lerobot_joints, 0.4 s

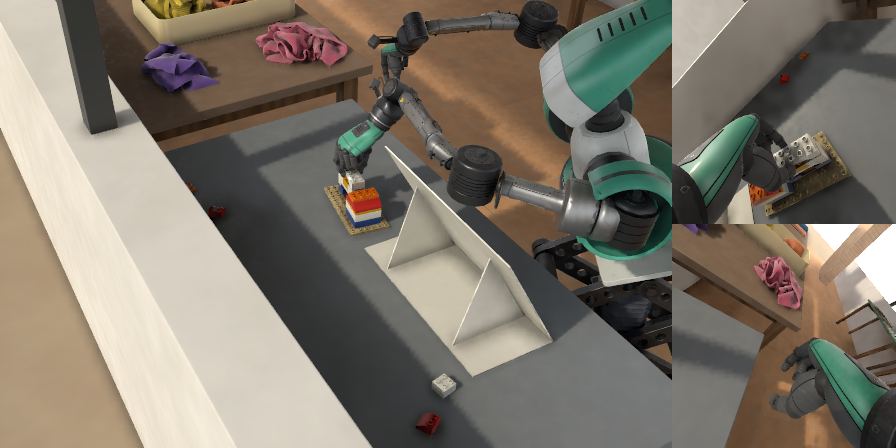R joints 147 75 -121 103 -116 96 -91, 545 -473 135, -1 0 -100, 38 -92 0, 24, tips 15 20 125, 16 74 125, 6 43 74, -10 40 66, -21 39 60. L joints 115 -9 -92 60 59 -92 92, 630 -121 90, 1 0 -100, -91 -41 -1, 14, tips 14 -28 124, 16 -68 125, 6 -45 63, -10 -43 56, -22 -42 50. Torso joints 110. Base. Camera 568 1438 1189, 5 -78 -63, -100 -7 0
{"right_j1.pos": 147.5, "right_j2.pos": 75.2, "right_j3.pos": -121.1, "right_j4.pos": 103.1, "right_j5.pos": -116.3, "right_j6.pos": 96.0, "right_j7.pos": -90.7, "right_grip.pos": 25, "right_thumb_x.pos": 14.8, "right_thumb_y.pos": 19.7, "right_thumb_z.pos": 124.6, "right_index_x.pos": 15.6, "right_index_y.pos": 73.5, "right_index_z.pos": 125.1, "right_middle_x.pos": 6.4, "right_middle_y.pos": 43.4, "right_middle_z.pos": 74.1, "right_ring_x.pos": -9.7, "right_ring_y.pos": 40.4, "right_ring_z.pos": 66.2, "right_little_x.pos": -21.0, "right_little_y.pos": 38.8, "right_little_z.pos": 59.7, "left_j1.pos": 114.7, "left_j2.pos": -9.2, "left_j3.pos": -92.0, "left_j4.pos": 59.8, "left_j5.pos": 59.5, "left_j6.pos": -92.2, "left_j7.pos": 92.1, "left_grip.pos": 14, "left_thumb_x.pos": 14.0, "left_thumb_y.pos": -27.8, "left_thumb_z.pos": 123.8, "left_index_x.pos": 15.6, "left_index_y.pos": -67.6, "left_index_z.pos": 125.2, "left_middle_x.pos": 6.4, "left_middle_y.pos": -45.3, "left_middle_z.pos": 62.6, "left_ring_x.pos": -10.1, "left_ring_y.pos": -43.3, "left_ring_z.pos": 55.6, "left_little_x.pos": -22.2, "left_little_y.pos": -41.8, "left_little_z.pos": 50.5, "t1.pos": 109.7, "forward.pos": 0.0, "left.pos": 0.0, "turn_left.pos": 0.0}

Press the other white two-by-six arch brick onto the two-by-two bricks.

{"right_j1.pos": 147.5, "right_j2.pos": 75.2, "right_j3.pos": -121.1, "right_j4.pos": 103.1, "right_j5.pos": -116.3, "right_j6.pos": 96.0, "right_j7.pos": -90.7, "right_grip.pos": 25, "right_thumb_x.pos": 14.8, "right_thumb_y.pos": 19.7, "right_thumb_z.pos": 124.7, "right_index_x.pos": 15.6, "right_index_y.pos": 73.0, "right_index_z.pos": 125.1, "right_middle_x.pos": 6.4, "right_middle_y.pos": 43.5, "right_middle_z.pos": 74.2, "right_ring_x.pos": -9.7, "right_ring_y.pos": 40.3, "right_ring_z.pos": 65.5, "right_little_x.pos": -21.2, "right_little_y.pos": 39.3, "right_little_z.pos": 59.3, "left_j1.pos": 114.5, "left_j2.pos": -8.7, "left_j3.pos": -92.0, "left_j4.pos": 61.1, "left_j5.pos": 59.3, "left_j6.pos": -92.5, "left_j7.pos": 92.7, "left_grip.pos": 0, "left_thumb_x.pos": 17.0, "left_thumb_y.pos": -59.5, "left_thumb_z.pos": 110.9, "left_index_x.pos": 20.7, "left_index_y.pos": -34.4, "left_index_z.pos": 111.1, "left_middle_x.pos": 6.4, "left_middle_y.pos": -45.4, "left_middle_z.pos": 62.6, "left_ring_x.pos": -10.3, "left_ring_y.pos": -43.5, "left_ring_z.pos": 55.5, "left_little_x.pos": -21.8, "left_little_y.pos": -41.9, "left_little_z.pos": 50.4, "t1.pos": 109.5, "forward.pos": 0.1, "left.pos": -0.1, "turn_left.pos": 0.0}
